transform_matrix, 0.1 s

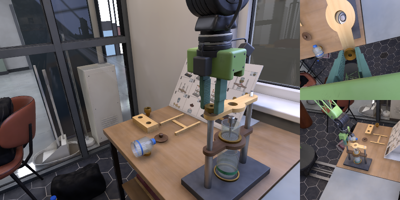R 944 -201 252, 1 0 -100, 0 -100 0, 27. Base. Camera 625 -454 445, 49 79 -37, 83 -55 -8
matrix: 1.000 -0.001 0.005 0.944 -0.001 -1.000 -0.001 -0.201 0.005 0.001 -1.000 0.252; gripper: 0.027
base: 0.000 0.000 0.000

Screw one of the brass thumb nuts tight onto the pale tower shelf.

matrix: 0.997 0.075 0.005 0.944 0.075 -0.997 -0.001 -0.201 0.005 0.001 -1.000 0.253; gripper: 0.022
